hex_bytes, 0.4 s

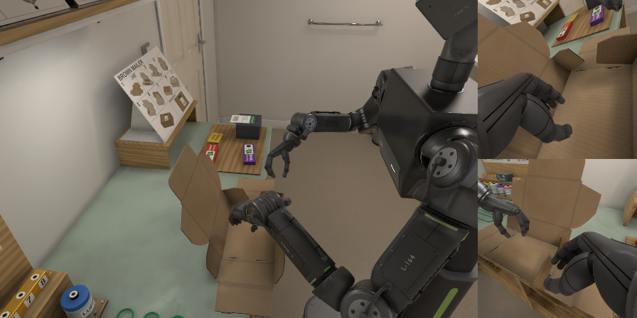R 131 628 832, 4 78 -62, -100 2 -3, 23, tips 13 21 105, 18 57 105, 3 57 105, -10 58 102, -23 59 92. L 23 679 657, 6 99 15, 62 8 -78, 36, tips 11 -14 103, 20 -60 108, 2 -64 107, -11 -64 103, -25 -63 93. Base. Camera 1599, 0 56 83, 100 1 0

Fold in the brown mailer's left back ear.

9C490993F8BF5C4546E548018488018007AD8018007B58018007B38008007B48016B99CB6338679D668564580C7F18087F27F68008008008007FE7EB7F98077E57F9800800800
